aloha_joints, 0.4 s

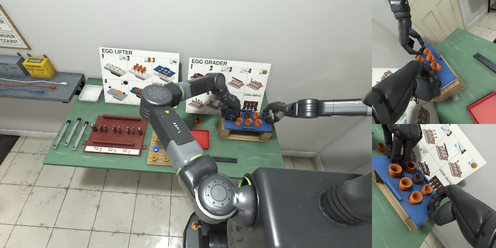R joints 108 36 -125 113 53 -44 75, 475 -104 124, 0 0 -100, 93 38 0, 19, tips 16 30 124, 23 65 125, 6 64 125, -10 41 57, -22 41 51. L joints 92 37 -105 86 124 -54 -60, 476 98 125, 0 1 -100, 7 100 1, 19, tips 14 -30 124, 24 -64 125, 6 -63 124, -10 -41 57, -22 -41 52. Torso joints 358. Base. Camera -103 303 842, 58 0 -81, 6 -100 4
[1.612, 0.642, -1.834, 1.492, 2.172, -0.939, -1.048, 0.20, 0.014, -0.030, 0.124, 0.024, -0.064, 0.125, 0.006, -0.063, 0.124, -0.010, -0.041, 0.057, -0.022, -0.041, 0.052, 1.882, 0.631, -2.186, 1.969, 0.932, -0.768, 1.302, 0.20, 0.016, 0.030, 0.124, 0.023, 0.065, 0.125, 0.006, 0.064, 0.125, -0.010, 0.041, 0.057, -0.022, 0.041, 0.051, 0.358, 0.000, 0.000, 0.000]

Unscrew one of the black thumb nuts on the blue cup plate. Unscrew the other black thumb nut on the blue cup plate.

[1.776, 0.688, -2.065, 1.710, 1.930, -0.578, -0.398, 0.04, 0.018, -0.043, 0.120, 0.022, -0.057, 0.123, 0.006, -0.060, 0.123, -0.011, -0.044, 0.055, -0.021, -0.041, 0.052, 2.004, 0.599, -2.382, 1.860, 1.413, -0.345, 0.529, 0.04, 0.016, 0.051, 0.117, 0.022, 0.054, 0.122, 0.006, 0.053, 0.120, -0.010, 0.044, 0.055, -0.022, 0.042, 0.051, 0.358, 0.000, 0.000, 0.000]
